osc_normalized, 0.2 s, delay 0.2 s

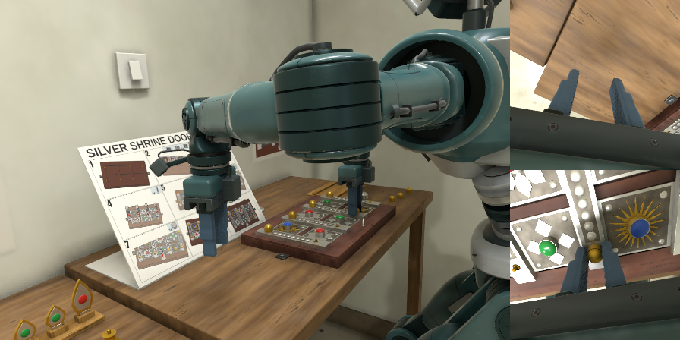R 280 -55 47, 0 0 -100, 1 -100 0, 19. L 331 410 113, 0 0 -100, 34 -94 0, 40. Base. Camera -88 834 359, 60 -77 -21, -80 -60 -5

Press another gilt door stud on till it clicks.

[0.000, 0.000, 0.000, 0.000, 0.000, 0.000, 0.43, 0.000, 0.000, 0.000, 0.000, 0.000, 0.000, 0.27, 0.000, 0.000, 0.000]
